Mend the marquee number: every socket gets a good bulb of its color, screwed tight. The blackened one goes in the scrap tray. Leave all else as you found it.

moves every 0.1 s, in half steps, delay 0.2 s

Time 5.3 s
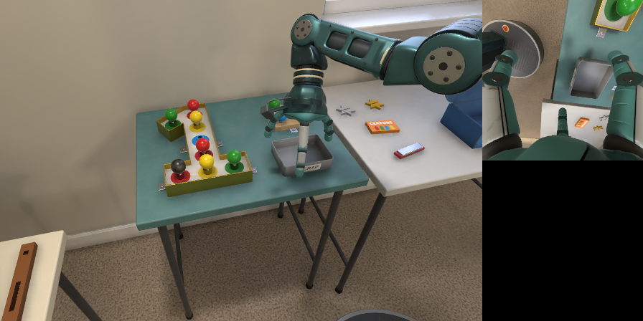C543 R533618389500600500511500599148t500416653i573542653m427542653e578549357

hold
B500500503
B500500509
B500500519
B500500529
R498500499 B500500538
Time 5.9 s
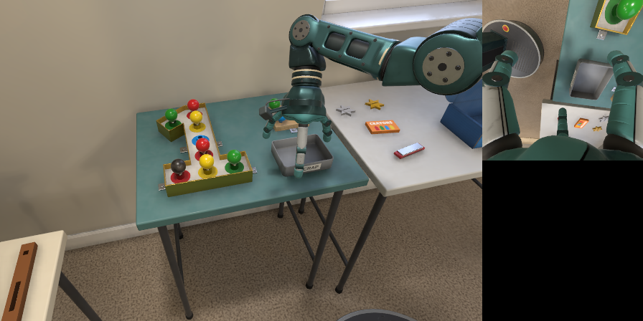C543 R532618387500600500509500600148t500416653i573542653m427542653e578549357

B500500546
R498500499 B500500554
B500500560
B500500566
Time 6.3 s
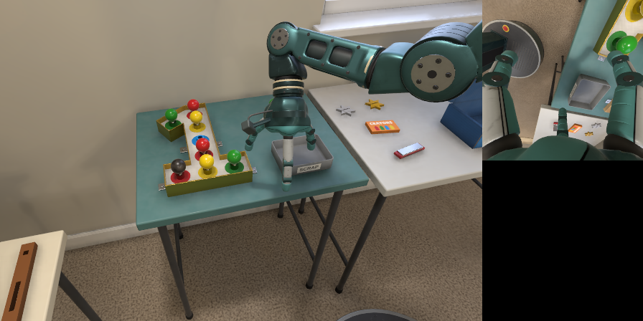C543 R519618374500600500495500600148t500416653i573542653m427542653e568549351

B500500571
R500500497 B500500575
B500500578
B500500580
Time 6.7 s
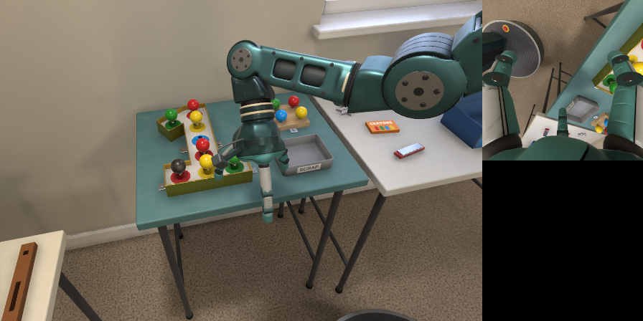C543 R506618355500600500477500597148t500416653i573542653m427542653e560549343

B500500582
B500500581
B500500580
B500500577
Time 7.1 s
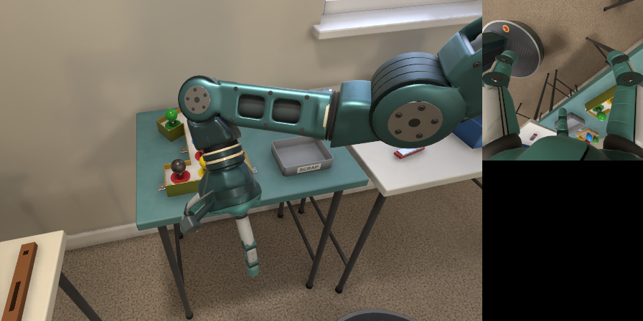C543 R494618327500600500454500589148t500416653i573542653m427542653e550550328

B500500573
B500500568
B500500563
B500500557
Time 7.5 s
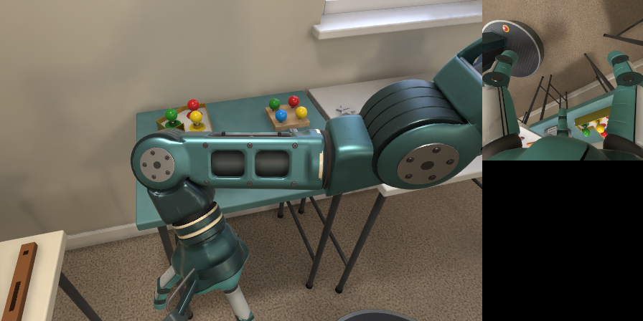C543 R490618295500600500433500574148t500416653i573542653m427542653e543550308

R499498502 B500500549
B500500541
R500500503 B500500532
B500500524
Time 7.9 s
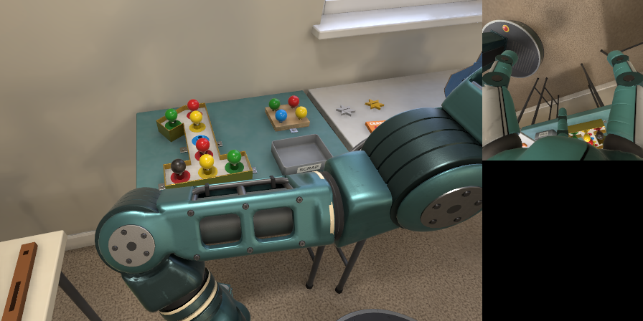C543 R491618276500600500422500563148t500416653i573542653m427542653e541549297

R500500503 B500500514
B501500505
B508500500
R499500502 B519500499
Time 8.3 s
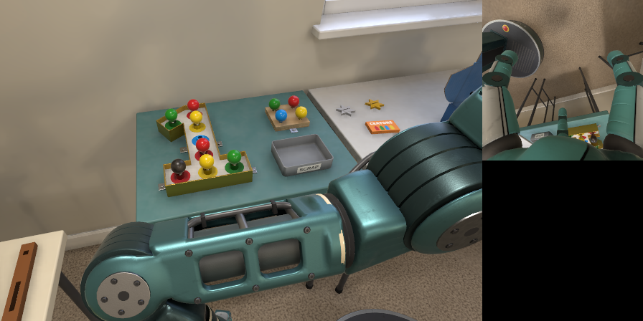C543 R492618270500600500419500559148t500416653i573542653m427542653e541550294

B532500499
B543500499
B553500499
B559500499
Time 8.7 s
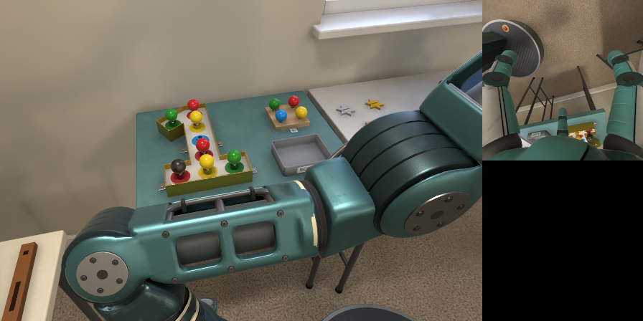C543 R482618278500600500419499559148t500416653i573542653m427542653e531549301

R499500502 B562500499
B563500499
B561500499
B556500499
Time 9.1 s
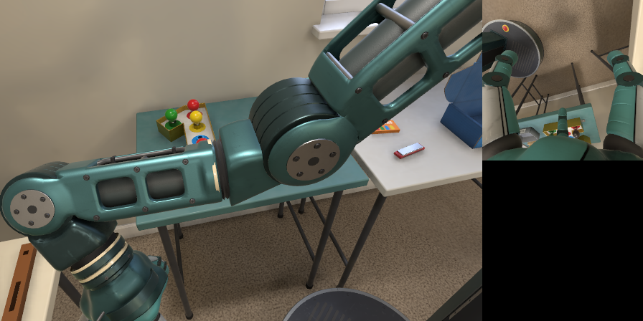C543 R460618294500600500420500559148t500416653i573542653m427542653e510549317

B548500499
B539500500
B527500500
B514500500
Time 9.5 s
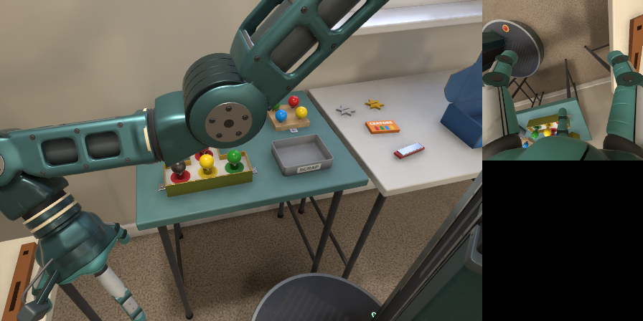C543 R442618308500600500420501560148t500416653i573542653m427542653e492549330

B504500497
B500500489
B499500476
B500500463
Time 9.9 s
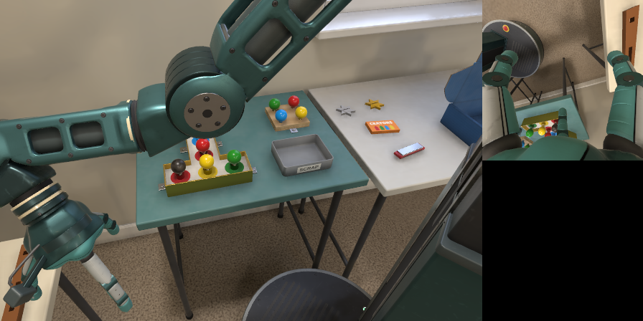C543 R439618310500600500420500560148t500416653i573542653m427542653e489549333

R498502506 B500500452
B500500442
R500500503 B500500434
B500500429
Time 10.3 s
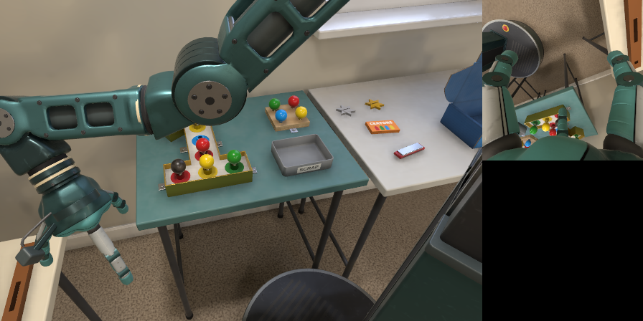C543 R437618329500600500429500571148t500416653i573542653m427542653e490550344

R502498501 B500500425
B500500424
R499500502 B500500424
B500500427
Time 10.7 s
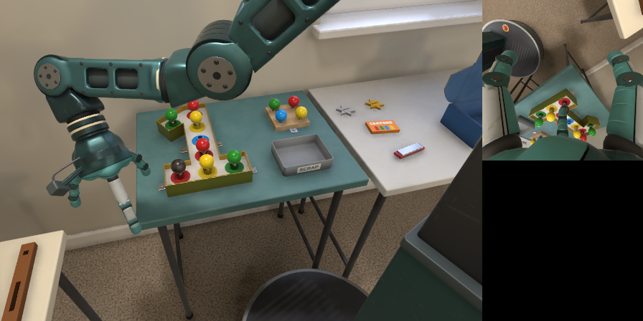C543 R440618357500600500447500585148t500416653i573542653m427542653e495550360

B500500431
B500500439
B500500448
R500500497 B500500458
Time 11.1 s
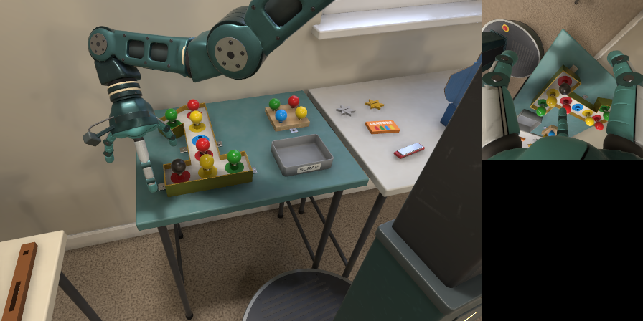C543 R448618382500600500466500594148t500416653i573542653m427542653e502549373

B500500470
B500500482
R498500499
hold
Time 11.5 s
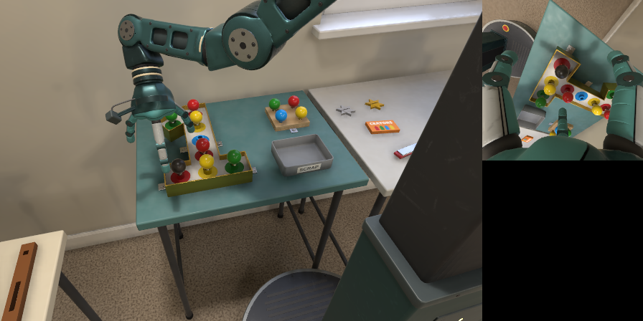C543 R453618392500600500475500597148t500416653i573542653m427542653e506550379

hold
hold
R500500500
hold
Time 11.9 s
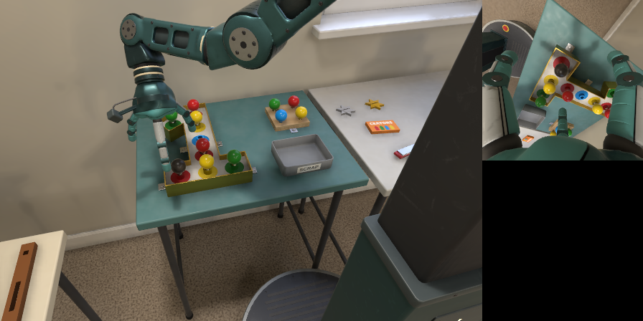C543 R453618392500600500475500597148t500416653i573542653m427542653e506549379

hold
Rt500504500i497498500m503498500
R502500501500502500500t500509500i492495500m508495500
R502502501502506501500t500512500i490494500m510494500
R502502501502506501500t500510500i491495500m509495500
R502502501503508500500t500507500i491495500m509495500
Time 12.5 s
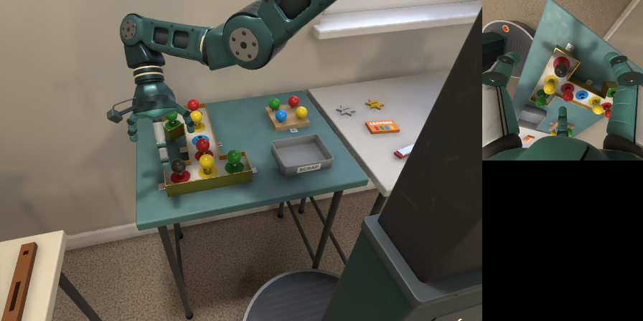C543 R453618392500600500476500597137t500423653i567538653m433538653e506550379

R503502502503510500500t500505500i491495500m509495500
R504504501502510501500t500505500i491495500m509495500
R504504501503512502500t500506500i491495500m509495500
R506504502504516501500t500507500i491495500m510495500
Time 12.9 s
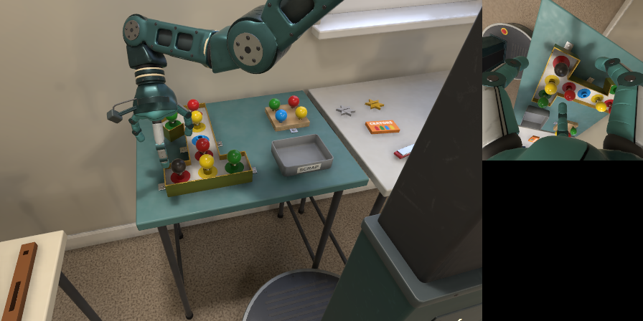C543 R454619393500600502484498599111t500434653i554531653m446531653e509552378

R506506502504516501500t500508500i490494500m510494500
R505506503504518501500t500508500i490494500m510494500
R505508503506518499500t500508500i490494500m510494500
R505506503507518500500t500508500i490494500m510494500
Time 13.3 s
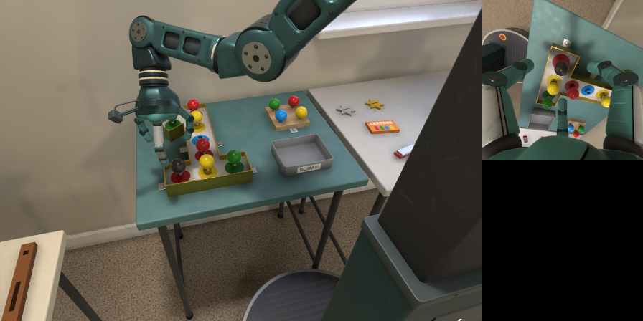C543 R455620393500600505496495600087t500443653i543525653m458525653e512555376

R505506503507518500500t500508500i489494500m511494500
R505506503506520499500t500511500i490494500m509495500
R505506503504520501500t500512500i495497500
R506508502504518501500t500513500i497498500
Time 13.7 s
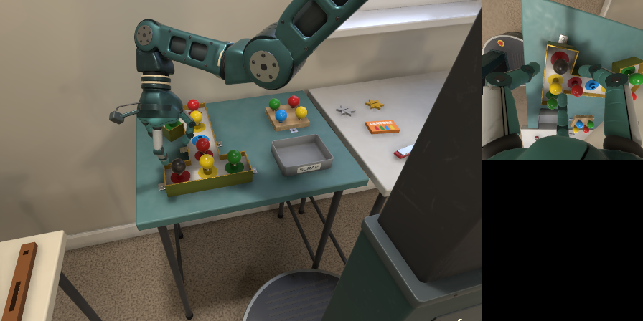C543 R456621394501599510511490599061t500454653i530518653m470518653e515557374

R505508503506516499500t500504499i495497498m505497498
R503506502506516499500t500512496i482490493m517490493
R503506502504514498500t500504500i501500500m500500499
R503508502503512500500t500508498i494497498m506496498
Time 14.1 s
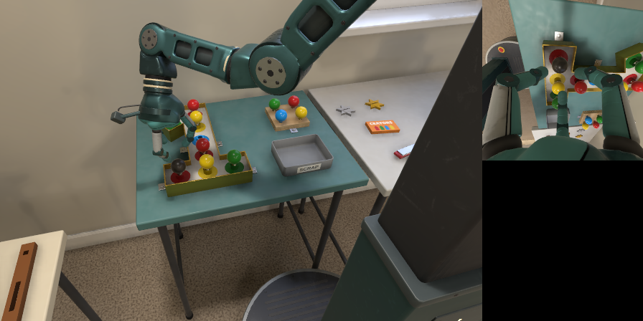C543 R457623395503599513522486597046t500464652i525515652m475515652e517559373

R503508502503512500500t500499502i509505503m491505503
R503508502503510500500
R503508502503508500500
R503510500
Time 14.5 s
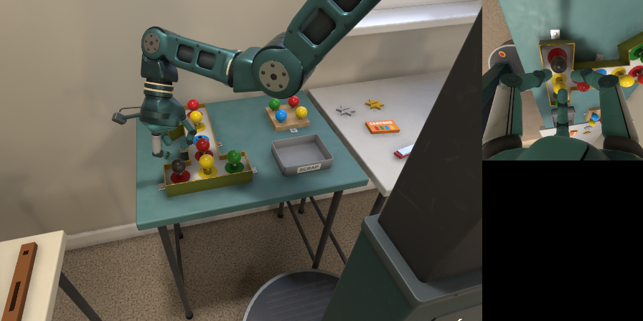C543 R458625396505599515532484593041t500470652i524514652m476514651e518560372

R501512498501502498500
R500510500500502500500
hold
R502502501
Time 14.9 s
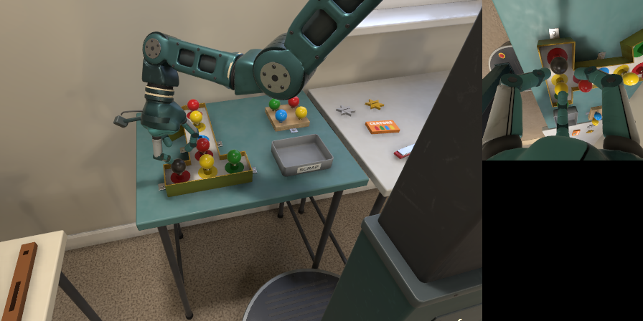C543 R458627396506599516534483592046t500469653i527516652m473516652e519560372

R502502501
R500502500
hold
hold
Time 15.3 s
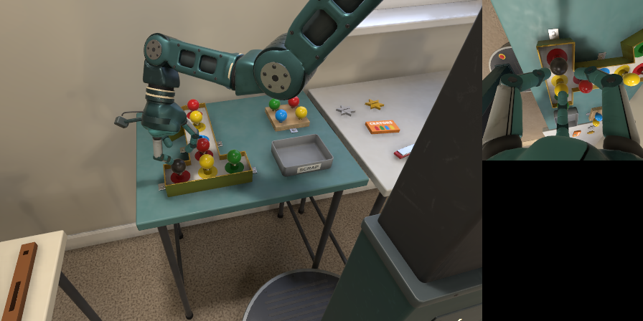C543 R458627396506599516534483592046t500469653i527516652m473516652e519560372

hold
R500506500
R501516498
R501530498
R500538500
R500540500
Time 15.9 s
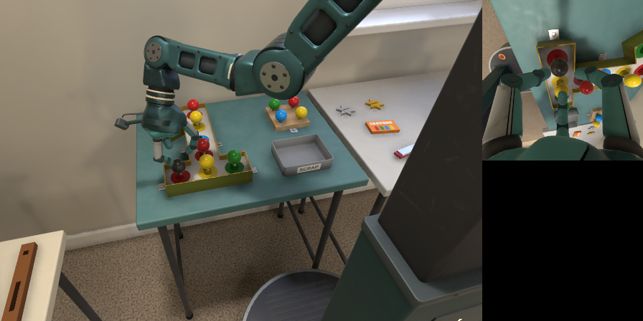C543 R458630396506599516534483592046t500469653i527516652m473516652e518560372

R499538502
R499528502
R500516500
hold
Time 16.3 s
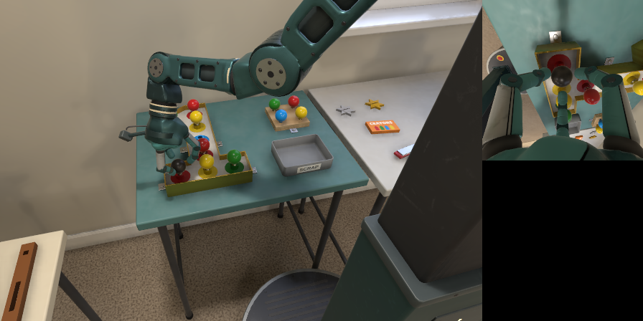C543 R458638396506599516534483592046t500469653i527516652m473516652e516558373

R500502500
hold
hold
Rt500504499i498499500m502499500
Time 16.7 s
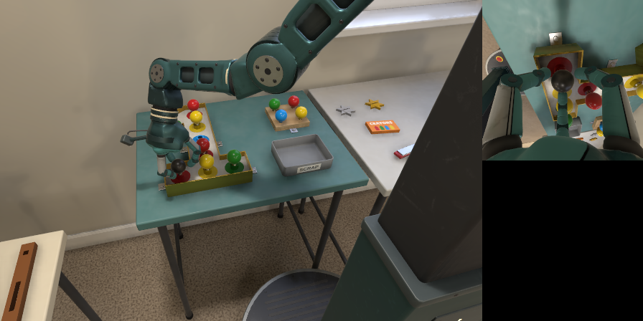C543 R458640396506599516534483592046t500469653i527516652m473516652e516558373

R500500500501498498500t500506499i496498500m503498500
R500500500501496498500t500505500
R500498500500494500500t500504500i496498500m503498500
R502498501500492500500t500499500i496498500m503498500
R502500501500484500500i496498500m503498501
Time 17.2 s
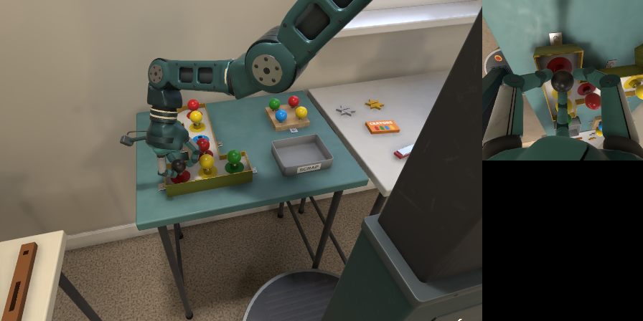C543 R458640396506598517533482593039t500473652i524514652m475514652e515558373

R503500500500464500500i500500499m503498501
R503500500500444500500t500505498i495497498m504498498
R503500500500420500500t500514495i485491493m514492493
R503500500500402500500t500522491i475485486m522487486
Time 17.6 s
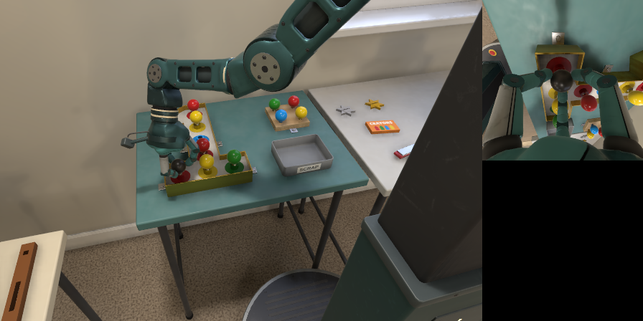C543 R458640396503598517518482597036t500472653i522513653m478513653e514557374

R503500500498394499500t500523490i474485485m523486486
R504500501500390497500
R504500501501390498500i476485486m522487487
R504500501500392500500m522487487
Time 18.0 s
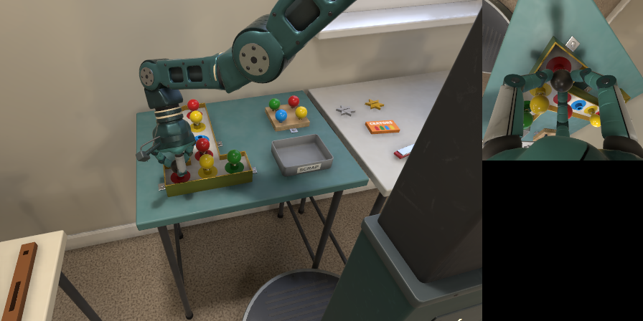C543 R458640396490598515445482581031t500474652i520512652m480511651e508552375

R503500502500392497500i476485486
R503500502500392497500
R502500504501392498500
R500500503501392498500i476485486m522486487
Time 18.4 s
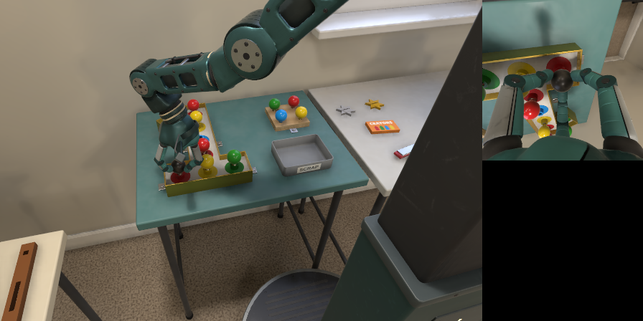C543 R458639396482598504405482525031t500474652i520512652m480511651e506551374

R500500503500392500500i476485486m522486487
R500500503502392501500i476485486m522486487
R500500503502392501500i476485486m522486487
R499500502502392501500i477485486m522486487
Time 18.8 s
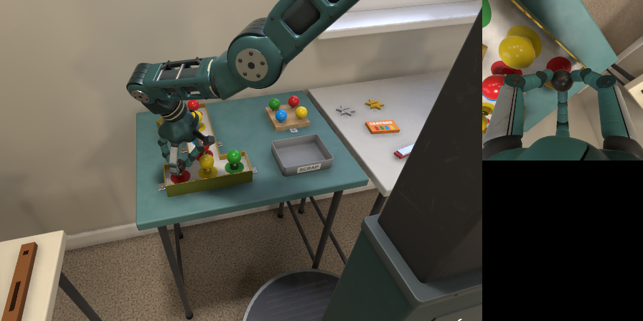C543 R458639396486598488422482440031t500474652i520511652m480511651e511556369

R499500502502392501500i477484486m522486487
R499500502502392501500i477484486m522486487
R499500502502392501500i477484486m522486487
R497500500502394501500i477484486m522486487
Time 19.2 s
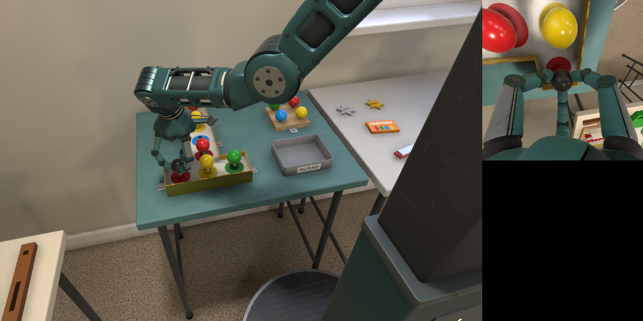C543 R458639396499598482490482402031t500474652i520511651m480511651e517561366

R497500500500410503500i477484486m522486487
R499500502500430503500i477484486m522486487
R499500502500460503500i477484486m522486487
Ri478484486m522485487
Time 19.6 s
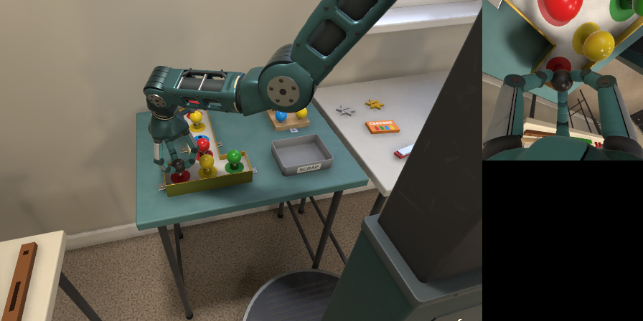C543 R458639396511598486556482419031t500474652i520511651m480511651e522563366

Ri478484486m522485487
R499500502499500502500i478484486m521485487
Ri478484486m521485487
Ri478484486m521485487
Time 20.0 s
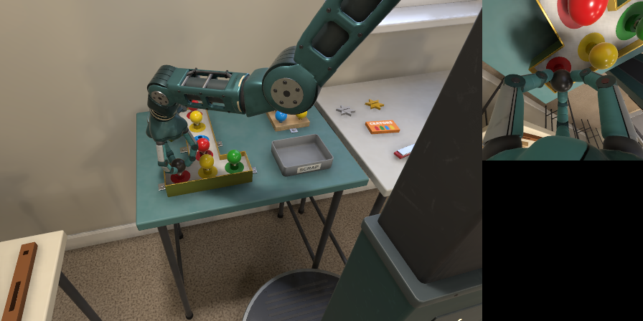C543 R458639396512598488566483427031t500474652i520511651m480511651e522563366

Rt500517493i483487490m516488491
Rt500506498i494495498m506496498
Rt500499500i501500500m499500500
R499500502499504502500t500499500
R499498502499510502500t500499500i501501500m499501500
R499498502499530502500t500498500i502501500m499501500
R500498500502554501500
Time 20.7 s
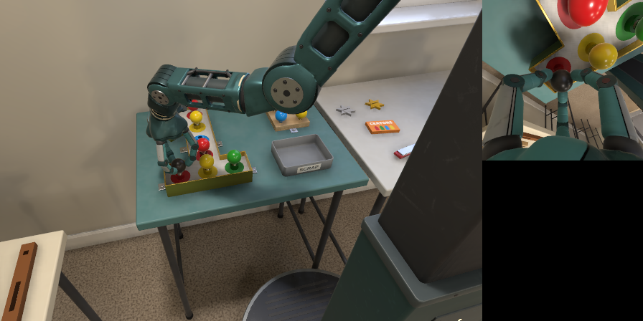C543 R458639396512598487565482426035t500472653i521512652m478513652e522563366

R500496500500580500500
R501496498500596500500t500500499m500500499
R500498500500604500500
R500498500500604500500i502501500m499501500
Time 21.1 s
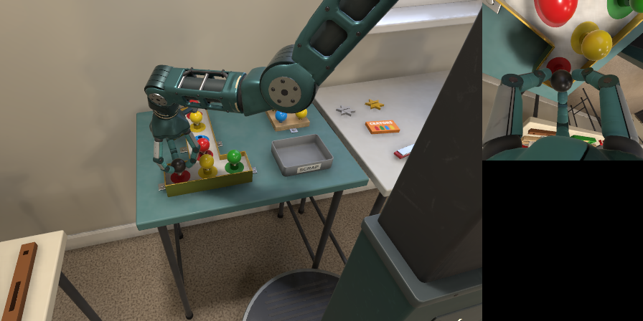C543 R459638396505598483524482405039t500470653i523513652m477513652e519562366

R501498498500604500500t500500501i503502500m498501501
R501500498500604500500m498501501
R501500498500606500500m498501501
R501500498500606500500t500499500
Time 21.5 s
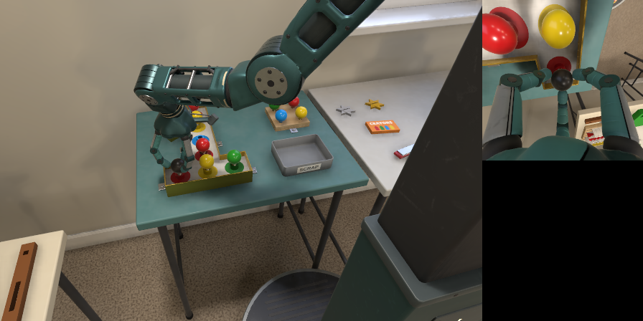C543 R459638396491598485450482415041t500470652i525514652m476514652e513558368

R500500500500604500500
R500498500500604500500
R501498498500604500500
R501500498500604500500
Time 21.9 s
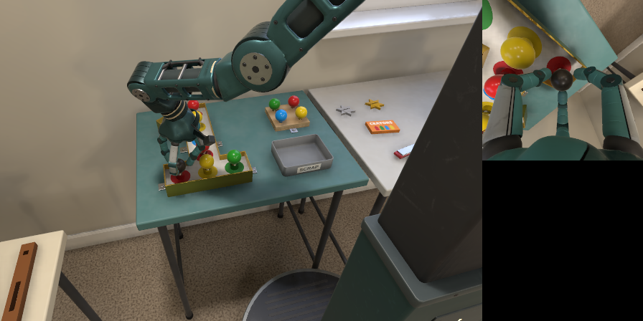C543 R459638396483598494407482467043t500470653i526515652m474515652e509554370

R498500499500604500500
R498500499498604499500
R498500499500604500500
R499500502500606500500
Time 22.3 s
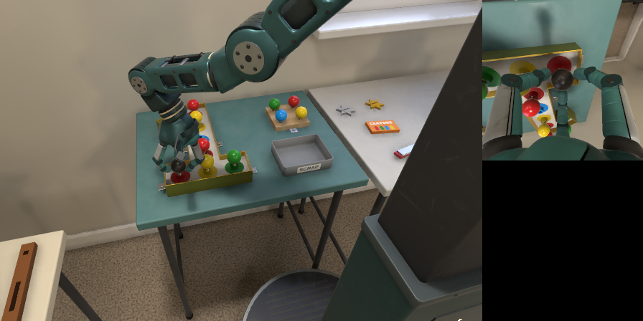C543 R458638396484598508411482542043t500469653i526515652m474515652e507552374

R500502500499604502500
R498500499499604502500
R500500500500604500500
R499500502500604500500
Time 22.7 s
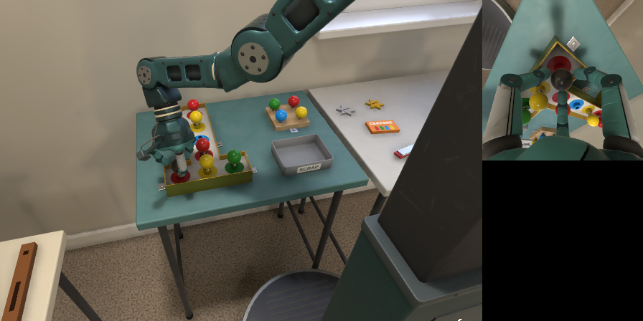C543 R458638396496598517477482596043t500469653i526515652m474515652e512555374

R499502502500604500500
R499502502502604501500
R499502502502606501500
R500504500500602500500
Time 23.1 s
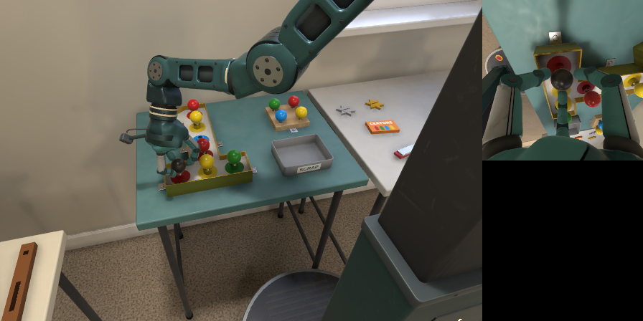C543 R458638396508598516543482589043t500469653i526515652m474515652e517559373

R500504500499586502500
R500502500500566503500
R500502500502538501500
hold
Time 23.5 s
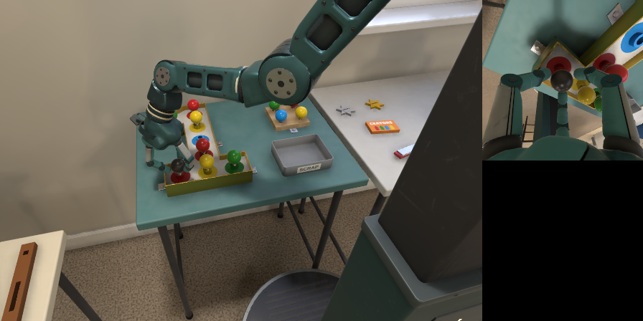C543 R458639396516599505593483531043t500469653i526515652m474515652e522563369

hold
hold
Rt500505500i497498500m504498500
R500500500500498500500
R500500500498496499500t500505500i497498500m504498500
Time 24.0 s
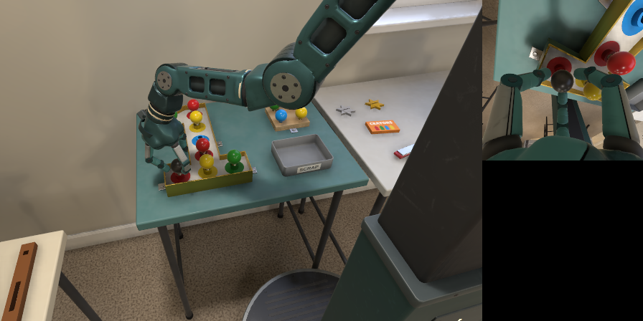C543 R458639396517599504596483521043t500470653i526515652m474515652e523563369

R500500500498494499500t500500499i497498500m504498500
R501500498500490500500i497498501m499500500
R501500498500484500500t500502499i500500501m501499499
R501500498500466500500t500510497i490494495m511494495
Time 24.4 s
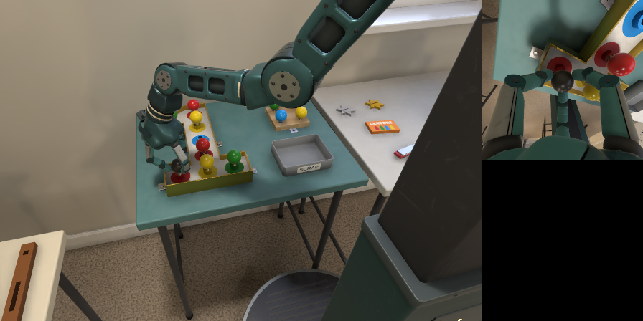C543 R458639396517598504595482524036t500473652i523513652m477513653e522562369

R501500498500446500500t500517494i482489490m519489491
R501500498500422500500t500517494i481489490m519489491
R503500500500406500500
R503500500500398500500t500517493i481489490m518489491
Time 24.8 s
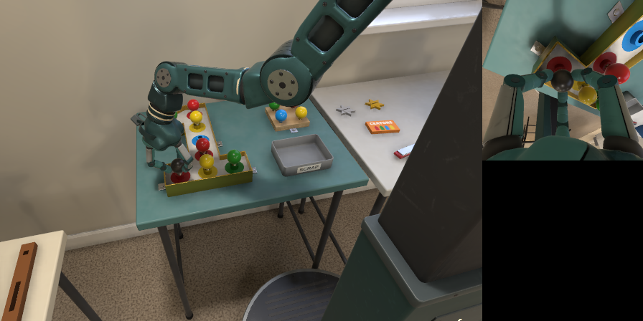C543 R458639396515598510583482553032t500474652i521512652m480512651e520561371

R503500500500396500500t500519492i479487488m521488489
R503500500498396499500t500521490i476486486m523487487
R503500500498396499500t500522490i475485485m524486486
R503500500500398500500
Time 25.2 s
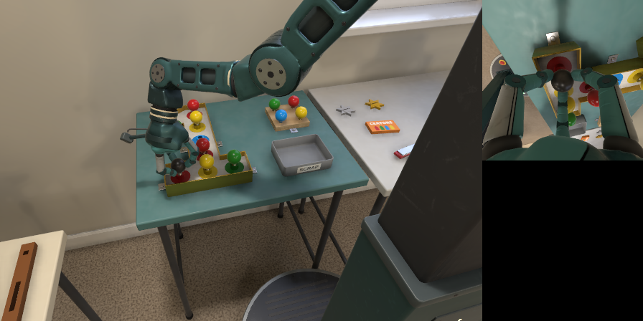C543 R458639396505598517532482593032t500475652i521512652m480512651e516558373

R503500500500396500500
R502500501500396500500
R502500501501396498500
R502498501501396498500
